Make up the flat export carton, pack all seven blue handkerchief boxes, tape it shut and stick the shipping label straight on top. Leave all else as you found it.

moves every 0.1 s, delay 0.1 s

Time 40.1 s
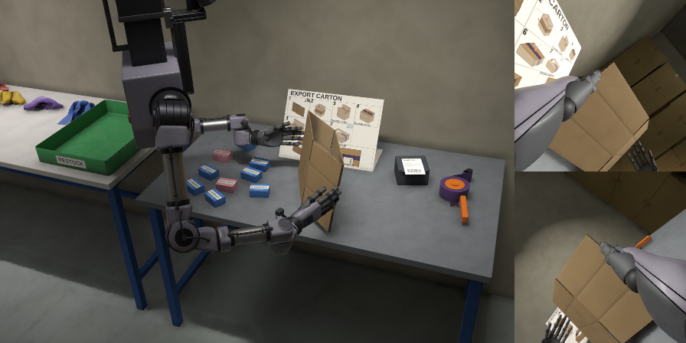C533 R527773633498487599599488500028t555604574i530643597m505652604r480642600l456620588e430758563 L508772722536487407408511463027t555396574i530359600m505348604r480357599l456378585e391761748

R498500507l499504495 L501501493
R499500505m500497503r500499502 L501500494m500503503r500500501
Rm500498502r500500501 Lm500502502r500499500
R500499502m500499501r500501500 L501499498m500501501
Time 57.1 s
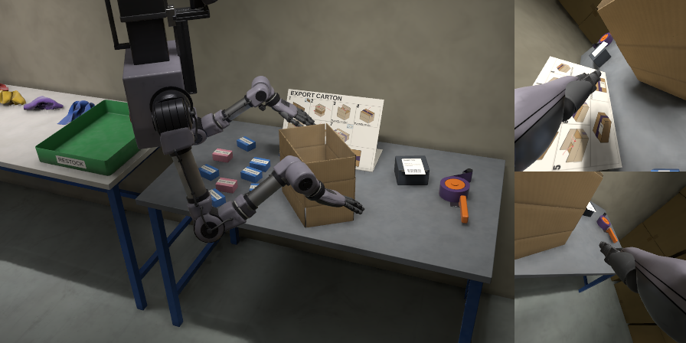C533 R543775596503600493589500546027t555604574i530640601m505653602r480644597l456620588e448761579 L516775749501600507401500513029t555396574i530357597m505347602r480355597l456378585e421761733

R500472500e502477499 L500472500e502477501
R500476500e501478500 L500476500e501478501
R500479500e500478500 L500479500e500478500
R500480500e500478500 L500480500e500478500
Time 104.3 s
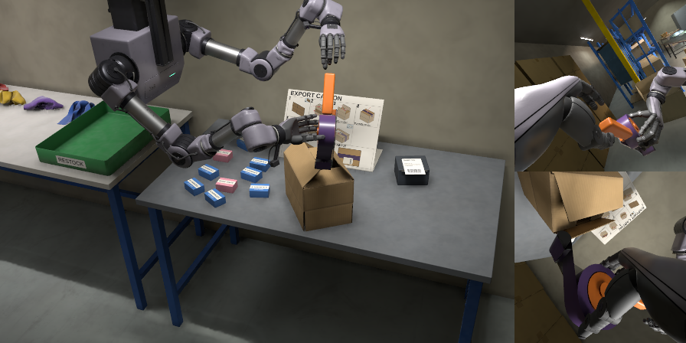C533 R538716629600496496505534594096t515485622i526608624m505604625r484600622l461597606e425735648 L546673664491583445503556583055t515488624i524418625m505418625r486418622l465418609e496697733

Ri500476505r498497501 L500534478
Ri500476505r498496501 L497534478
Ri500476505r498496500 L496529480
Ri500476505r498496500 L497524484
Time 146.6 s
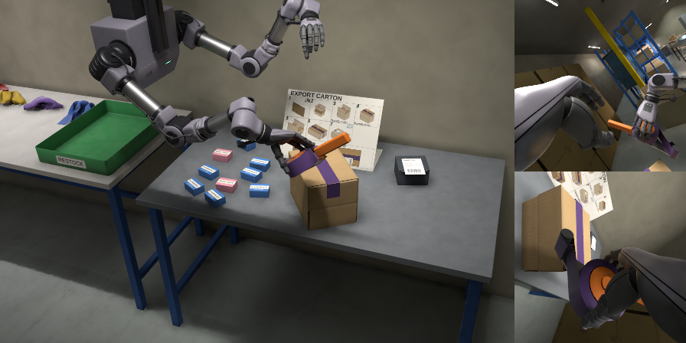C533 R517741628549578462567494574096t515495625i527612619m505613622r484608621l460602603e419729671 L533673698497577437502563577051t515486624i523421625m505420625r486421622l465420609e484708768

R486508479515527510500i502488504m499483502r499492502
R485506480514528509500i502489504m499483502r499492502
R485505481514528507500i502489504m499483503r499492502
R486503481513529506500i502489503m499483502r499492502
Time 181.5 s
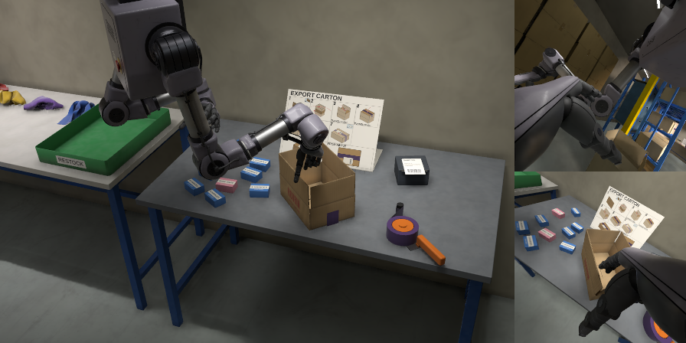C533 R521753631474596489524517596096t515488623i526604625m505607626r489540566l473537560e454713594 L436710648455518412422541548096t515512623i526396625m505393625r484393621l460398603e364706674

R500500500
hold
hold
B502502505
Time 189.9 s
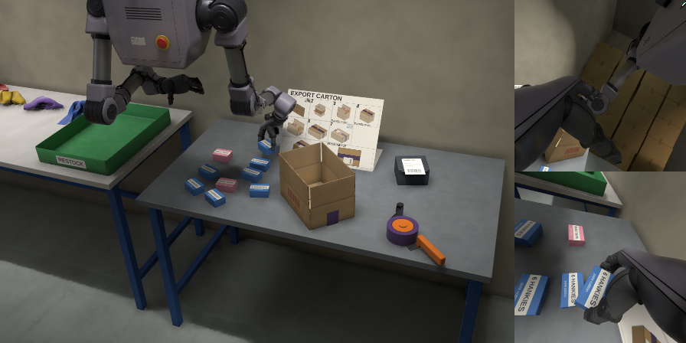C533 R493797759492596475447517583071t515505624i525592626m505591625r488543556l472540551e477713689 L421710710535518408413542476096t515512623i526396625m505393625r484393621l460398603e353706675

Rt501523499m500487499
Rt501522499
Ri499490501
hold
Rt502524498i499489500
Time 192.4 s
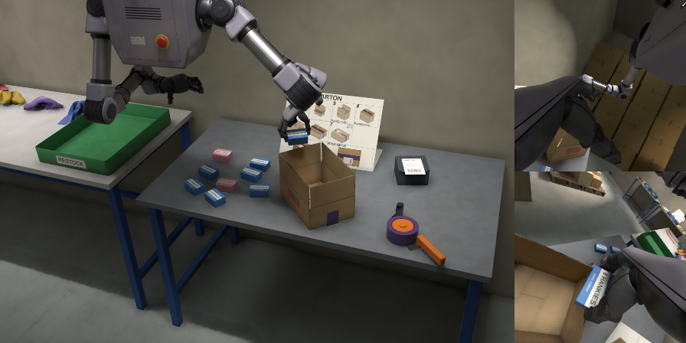C533 R524756700514599503403515483070t515506625i525591626m505591625r488543556l472540551e525681633 L420709710535518408413542475096t515512623i526396625m505393625r484393621l460398603e352706675

R524505445491489497500t501523498i499489500m500487498
R522507447491491497500t501521499i499490501m500488499
R521508448492492496500t501518499i500492500m500490499
R519514455493494496500t501516499m500491499
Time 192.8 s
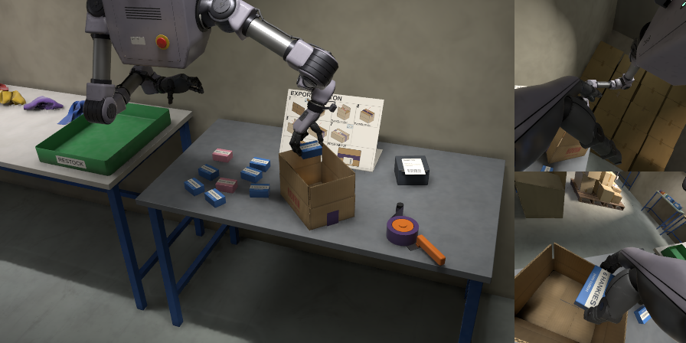C533 R534758678519598494407516466071t515505624i525591626m505591625r488543556l472540551e537660629 L420709710535518408413542475096t515512623i526396625m505393625r484393621l460398603e352706675

R515523465494496497500t501517499m500490499
R507536479496498499500
R502546491t501515500i500493501m500491499
R499552499t501514500
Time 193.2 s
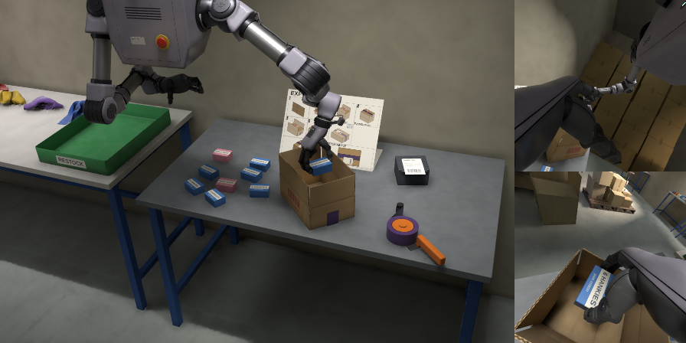C533 R540769664523597488410517460071t515505624i525592625m505591625r488543556l472540551e530666625 L420710710535518408413542475096t515512623i526396625m505393625r484393621l460398603e352706675

R498553502
R498554502t501518499i500492500m500490499
R498552503t501523499i500490500m500488499
R498551503t502524499m500487499
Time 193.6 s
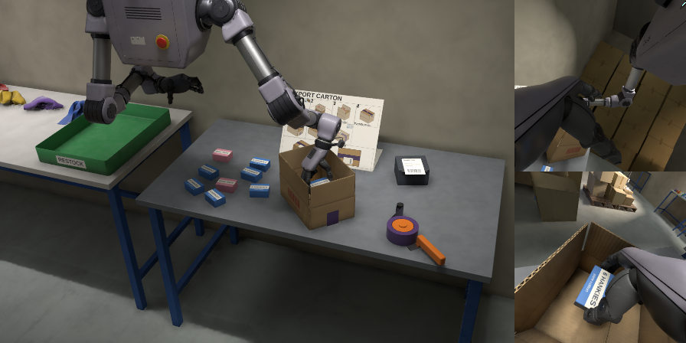C533 R540790664523597488410516460071t515505624i525591626m505591625r488543556l472540551e511691631 L420709710535518408413542475096t515512623i526396625m505393625r484393621l460398603e352706675

R498549503t502522499m500488499
R497539503
R498529503t501518499i500491501m500489499
R498519503t500508500i500496500m500495500
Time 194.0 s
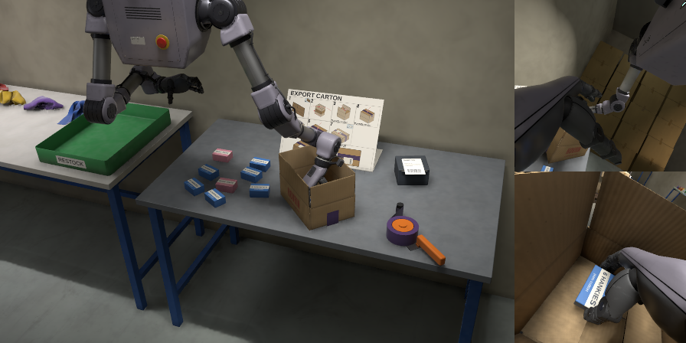C533 R540809664523597488410517460071t516505624i525591625m505591625r488543556l472540551e503703647 L420709710535518408413542475096t515512623i526396625m505393625r484393621l460398603e352706675

R499510503t499500500i500500499m500500501
R499504502t500499500i500501500m500501500
hold
R499497501t501500500i500501500m500501499
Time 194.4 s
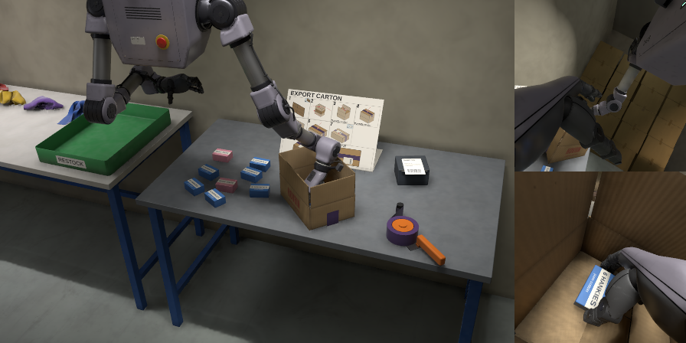C533 R540812665523597488410517460075t515503624i525593625m505593626r488543556l472540551e502706654 L420709710535518408413542475096t515512623i526396625m505393625r484393621l460398603e352706675

R500492501t500499500i500502500m500502500
R501481500t500494500i500505500m500505500r500499502l500499501
R501470499t500496500i500502500m500500501r500498504l500499504
R501458499t500496500i500502500m500502500r500498506l500499504
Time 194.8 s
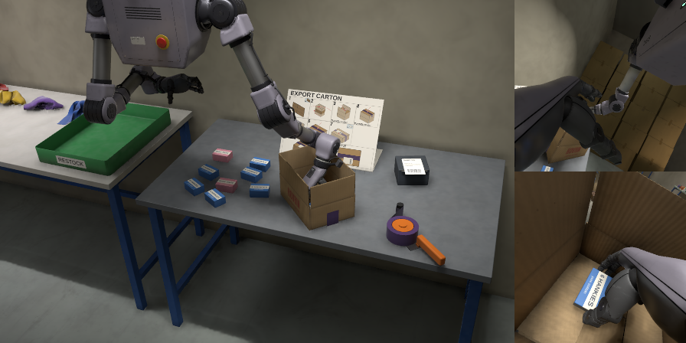C533 R540807665524596488410517460082t515499624i525597625m505597625r488542557l472540551e502705649 L420709711535518408413542475096t515512623i526396625m505393625r484393621l460398603e352706675

R500449499t500496500i500504500m500504500r500498506l500499505
R501444499500500500500t500493500i500504501m500508500r500499505l500499504
R501441499i500503500m500505500r500500504l500499504
R501442500i500501500
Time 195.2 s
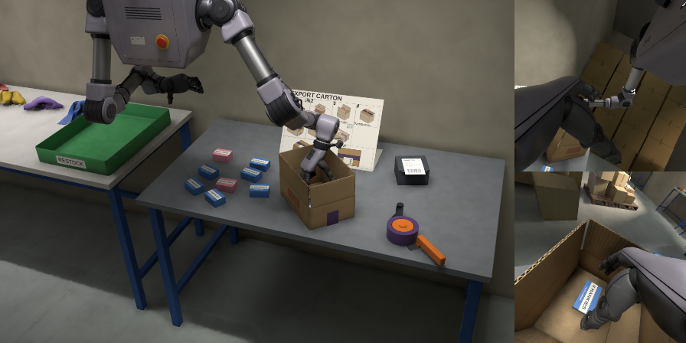C533 R540786665524596488410518460094t515492624i526602626m505602626r489540564l473538557e509693632 L420709710535518408413542475096t515512623i526396625m505393625r484393621l460398603e352706675

R501441500r500500501
R500452500l500500501
R500464500
R499481501
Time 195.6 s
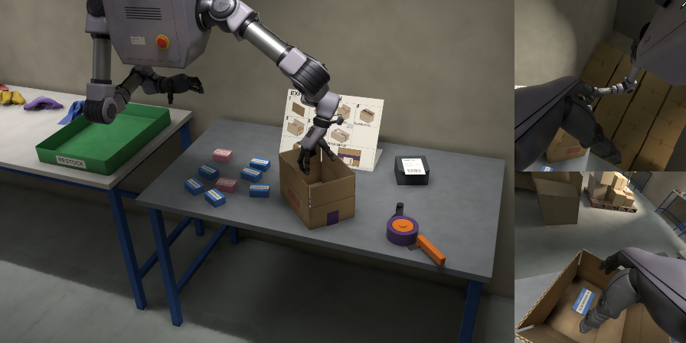C533 R540763665525596488410518460096t515491624i526602625m505603626r489540566l473538559e535660625 L420710710535518408413542475096t515512623i526396625m505393625r484393621l460398603e352706675

R500492501
hold
R500500500
hold
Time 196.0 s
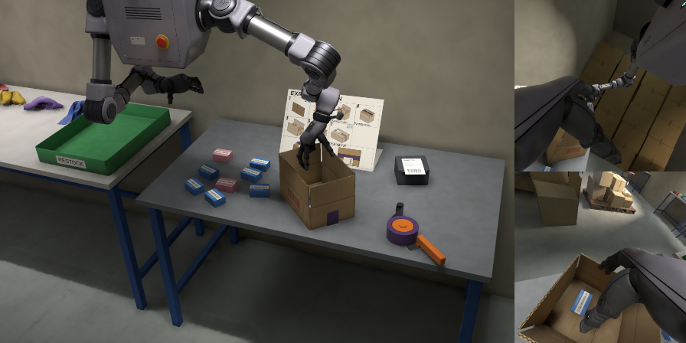C533 R539761665524596488410517460096t515491624i526602625m505603626r489540566l473538560e538655628 L420710710535518408413542475096t515512623i526396625m505393625r484393621l460398603e352706675

R497500505501500501500
R493501511504501502500
R485501523507502504500
R479501534510503505500
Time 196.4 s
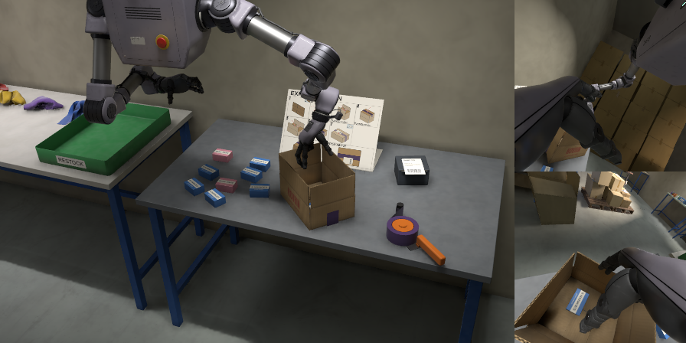C533 R537761668522597491409517462096t515491624i526602625m505603626r489540566l473538560e538656627 L420709710535518408413542475096t515512623i526396625m505393625r484393621l460398603e352706675

R474502543512504506500
R472502547513505506500
R473503550512505505500
R476504551510506503500
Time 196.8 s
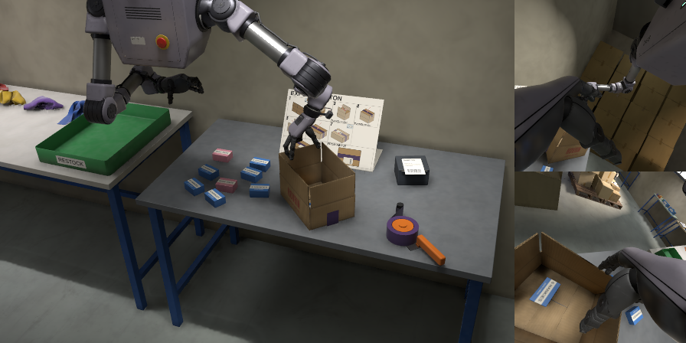C533 R526762686513599506406515470096t515491624i526602625m505603626r489540566l473538560e531667626 L420709710535518408413542475096t515512623i526396625m505393625r484393621l460398603e352706675

R477508552507508502500
R479512552504511500500
R478517550499513499500
R476521549494516499500
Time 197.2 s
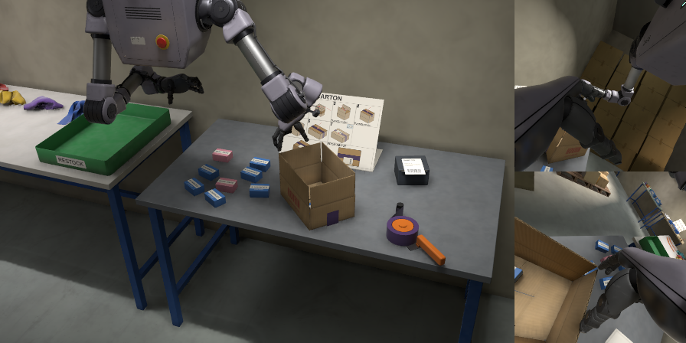C533 R517766707513598513403515483096t515491624i526602625m505603626r489540566l473538560e514691633 L420709710535518408413542475096t515512623i526396625m505393625r484393621l460398603e352706675

R472524548490517499500
R470525544487517499500
R467526541487517500500
R466527540487516501500
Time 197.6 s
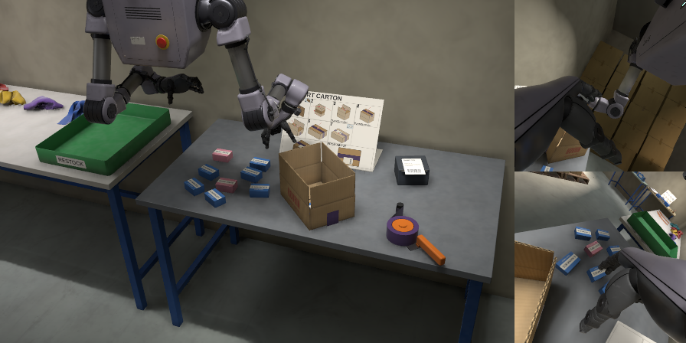C533 R503777727514599492401514507096t515491624i526602625m505603626r489540566l473538560e484713664 L420709710535518408413542475096t515512623i526396625m505393625r484393621l460398603e352706675

R467528539489515501500
R468529540491514500500
R473530537495514499500
R478531535498514499500
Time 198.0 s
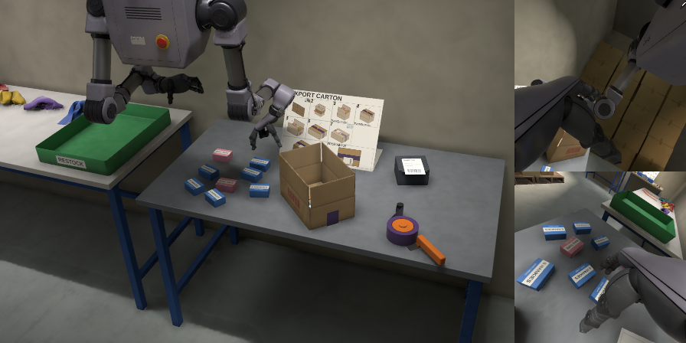C533 R490789743510597477405516526096t515491624i526602625m505603626r489540566l473538560e473714685 L420709710535518408413542475096t515512623i526396625m505393625r484393621l460398603e352706675

R485527528500513499500
R491519519501509499500
R496511510501505499500
hold
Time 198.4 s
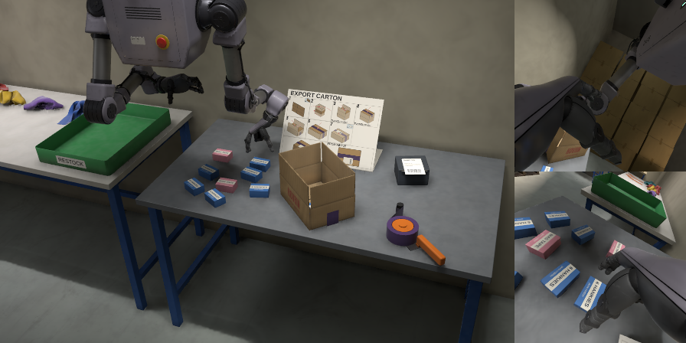C533 R484798751507596474409517538096t515491624i526602625m505603626r489540566l473538560e472712695 L420709710535518408413542475096t515512623i526396625m505393625r484393621l460398603e352706675

hold
hold
R500511499
R499523500500501500500
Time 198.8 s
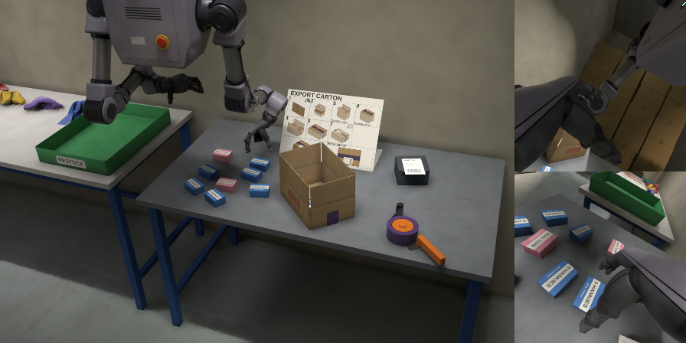C533 R484800751507597475409517539096t515491624i526602625m505603626r489540566l473538560e472712695 L420709710535518408413542475096t515512623i526396625m505393625r484393621l460398603e352706675

R499532500
R499534501t500502500i500498500m500499500
R500528501t500506500i499495500m500495500
R500518500t500509500i499492500m500492500
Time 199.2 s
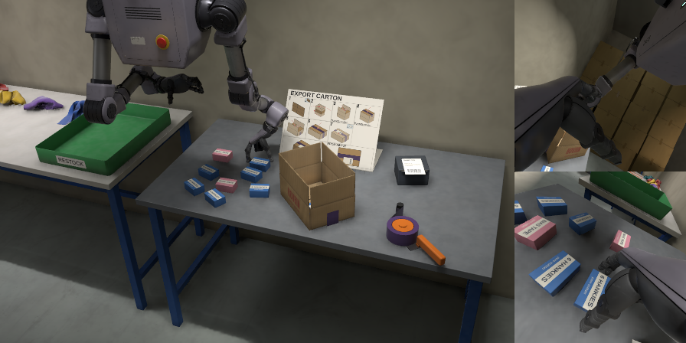C533 R484812752507596475410517539091t515494624i525599626m505601625r489540566l473538560e477708706 L420709710535518408413542475096t515512623i526396625m505393625r484393621l460398603e352706675

R500508499t500510500i499491500m500490500
Rt500505500i500496500m500490500
Rt500505500i500496500m500495500
Rt500508500
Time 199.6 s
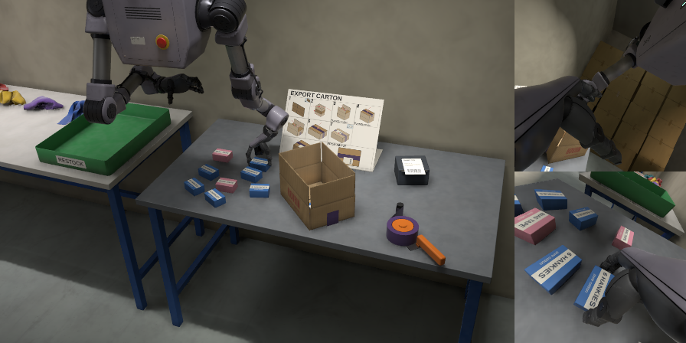C533 R484814751507597475410517540076t515501624i525593626m505592625r489540566l473538560e478707709 L420709710535518408413542475096t515512623i526396625m505393625r484393621l460398603e352706675

Rt501524499i499490500m500492499r500500498l500500498
Rt502538496i499483500m500484498r500500497
Rt502539494i499481500m500481497l500500497
Rt502535495r500500497
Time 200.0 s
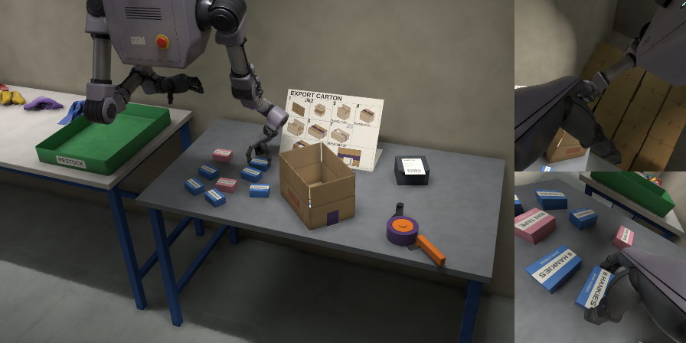C533 R484814751507597475410517540070t515506624i525591625m505592625r489540563l473538558e478707708 L420709710535518408413542475096t515512623i526396625m505393625r484393621l460398603e352706675

R500497500t503530496i499483500m500483498r500500497l500500498
R500491501t503526497i499486500m500486498l500500498
R500477501t503522498i499488500m500488499r500501497l500500498
R500464500t502517499i499490500m500490499l500500498
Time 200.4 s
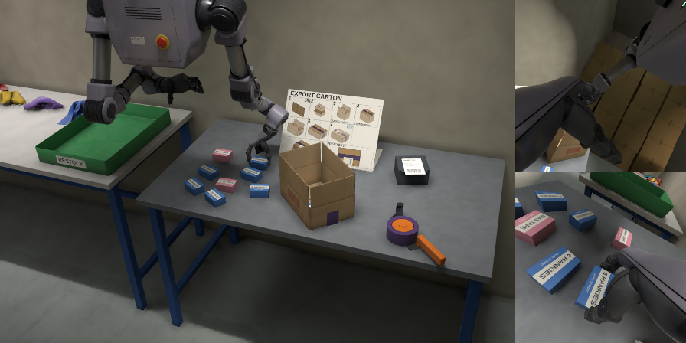C533 R484810752507597475410517539070t515506624i525591625m505592625r489541560l473538555e475709703 L420709711535518408413542475096t515512623i526396625m505393625r484393621l460398603e352706675

R500461498t502515500i499491501m500491500r500501497l500501498
R500468499t501513500i499492501m500492500l500501498
R499482500r500501498l500501498
R499493501500500500500t501519499i499490500m500490499
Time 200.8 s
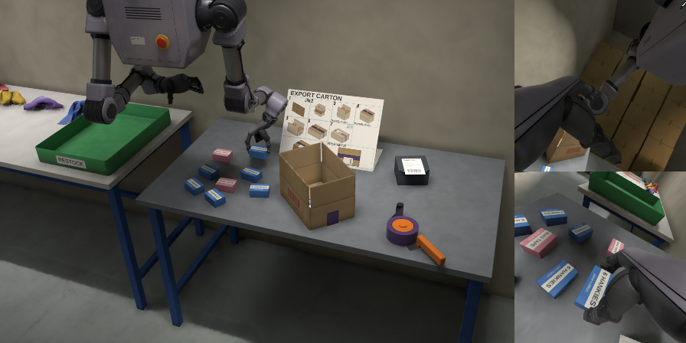C533 R484798751507597475410517540072t515504624i525591626m505591626r488542557l473539553e471712694 L420709710535518408413542475096t515512623i526396625m505393625r484393621l460398603e352706675

R500499500t502528497i499485500m500486498l500501499
Rt502530497i499484500m500485498r500501500
R501499499t502528497i499485500
R504494495t502526498i499486500m500487499
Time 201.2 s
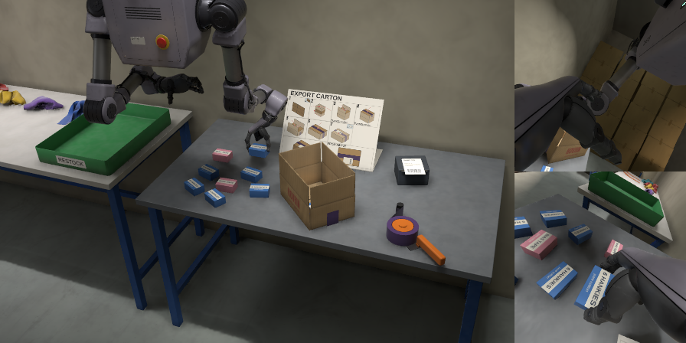C533 R484797751507597475410517540070t515505624i525591626m505591625r488543556l472540551e471712693 L420709710535518408413542475096t515512623i526396625m505393625r484393621l460398603e352706675

R510488490500500499500t502523498i499487500m500488499
R520478481500499498500t501521499i499489500m500489499
R527469474501498498500t501520499
R531463469501498498500t501519499i499490500m500490499
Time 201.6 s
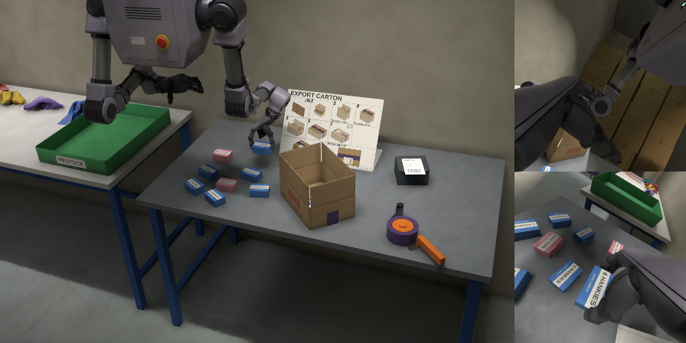C533 R491788745510597476410519539071t515505624i525591626m505591625r488543556l472540551e473714684 L420709711535518408413542475096t515512623i526396625m505393625r484393621l460398603e352706675

R532462467500497498500
R531463467500497498500
R532461466500496497500
R532461465500495497500
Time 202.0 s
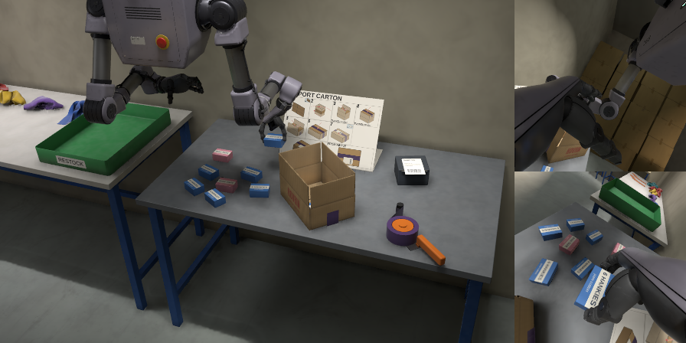C533 R503775733514597478409521536071t515505624i525591625m505591625r488543556l472540551e481714671 L420709711535518408413542475096t515512623i526396625m505393625r484393621l460398603e352706675

R531462466500495498500
R530463466500494498500
R531465463499493498500
R531474460499490498500
